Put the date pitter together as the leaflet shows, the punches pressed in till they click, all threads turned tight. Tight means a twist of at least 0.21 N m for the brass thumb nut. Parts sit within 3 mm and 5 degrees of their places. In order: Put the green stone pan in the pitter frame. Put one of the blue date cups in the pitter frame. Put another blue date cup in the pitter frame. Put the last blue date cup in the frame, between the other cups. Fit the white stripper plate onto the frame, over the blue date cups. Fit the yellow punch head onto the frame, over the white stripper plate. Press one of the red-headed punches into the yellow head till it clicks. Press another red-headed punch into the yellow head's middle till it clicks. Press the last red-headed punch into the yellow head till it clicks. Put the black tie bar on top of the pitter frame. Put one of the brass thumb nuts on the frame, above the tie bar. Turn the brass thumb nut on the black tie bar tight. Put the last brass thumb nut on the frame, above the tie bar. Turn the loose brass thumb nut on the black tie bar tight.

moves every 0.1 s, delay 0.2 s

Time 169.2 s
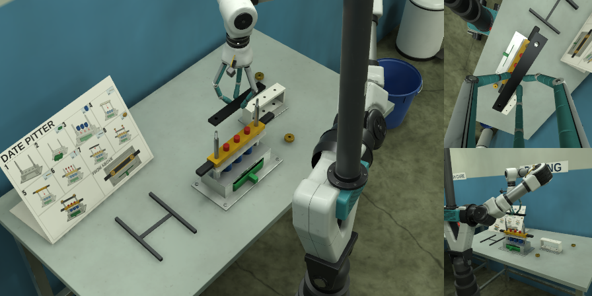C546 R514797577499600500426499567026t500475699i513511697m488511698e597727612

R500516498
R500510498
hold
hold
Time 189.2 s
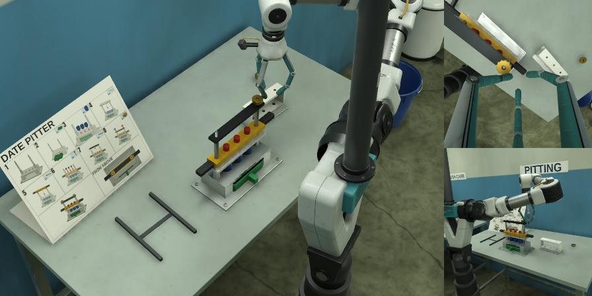C546 R539809599500600500551500586038t500481697i525514700m476515699e625746616

R476498493500494500500t500486503
R475498499500495501500t500485503
R483500502t500494501
Rt500499500
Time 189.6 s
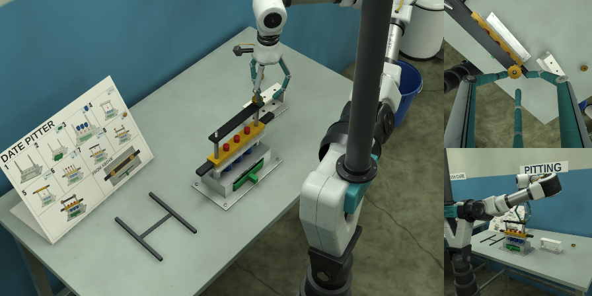C546 R534808594500600500543500590047t500467700i525514700m476515699e620740616

Rt500505499
Rt500507499
hold
Rt500505499
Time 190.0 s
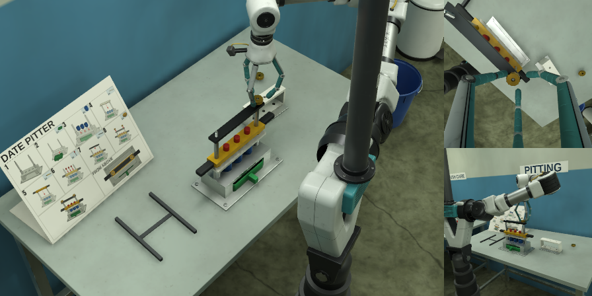C546 R531808595500600500542501591047t500467700i525514700m476515699e617737616

Rt500505499
R498499503501499500500t500506499
R494499508501497500500
R493499514500495500500t500507499
R495499518500494500500t500508498
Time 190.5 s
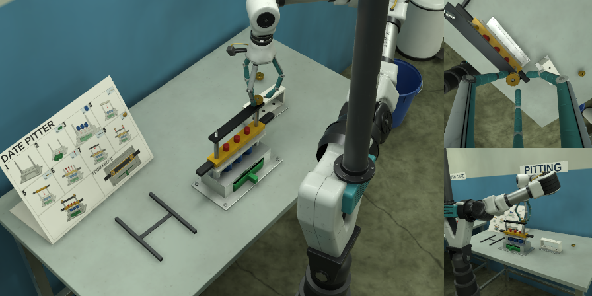C546 R531808595500600500541500591046t500468700i525514700m476515699e618738616

R501499520500493500500t500509498
R509499519501493500500t500510498
R516499514501492500500
R521499506500492500500t500507499
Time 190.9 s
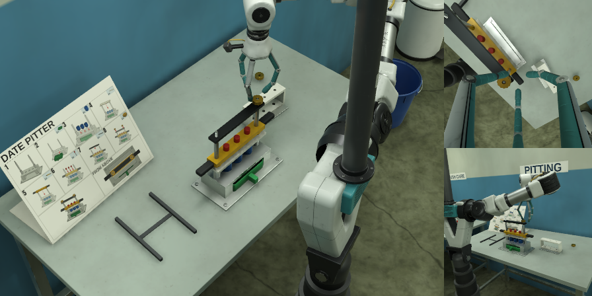C546 R529809601499600499535501593045t500470700i525514700m476515699e617738616

R521499496500492500500t500503499
R516499488500492500500t500497500
R508499482500493499500t500494501
R501499478500493499500e498503502
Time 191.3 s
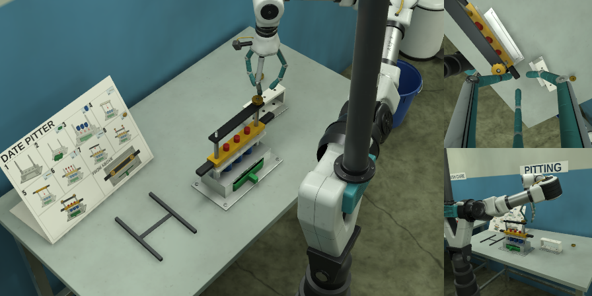C546 R535809604499600500528501596039t500478698i525514700m476515699e622744616

R494498478500493500500t500492502e493495501
R487498479500493500500t500489503e487489501
R480498485500493501500t500487503
R475498493500493501500t500488502
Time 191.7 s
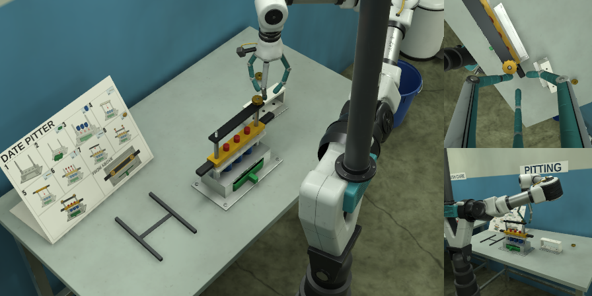C546 R536809598500600500519500598039t500478698i525514700m476515699e622744616

R474499502500494501500
R480499509500494500500
R488499513500494500500t500502500
R494499517500493501500t500505499
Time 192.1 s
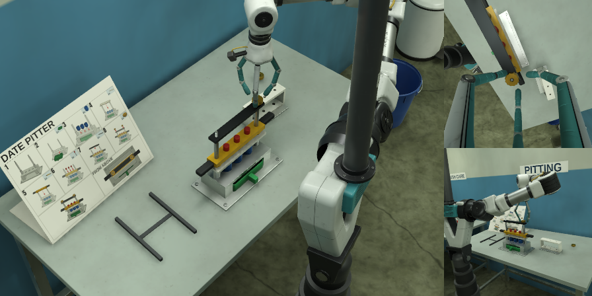C546 R529809596500600500511500599048t500465700i525514700m476515699e616738616

R500500519500493501500t500507499
R507500519501493500500t500509499
R515500514501493500500t500510498
R522500506501492499500t500510498
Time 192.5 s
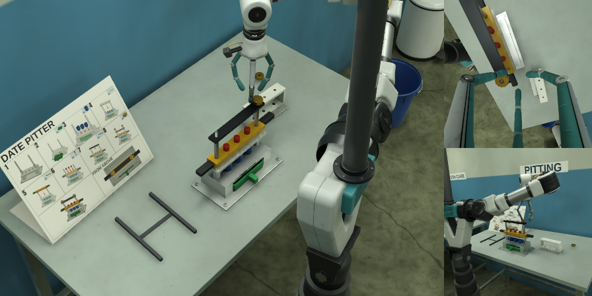C546 R526809601499600499504501600049t500464701i525514700m476515699e614737616

R524499495500492499500
R518498486500492500500
R509499481500493500500t500497501
R501498478500493500500t500495501
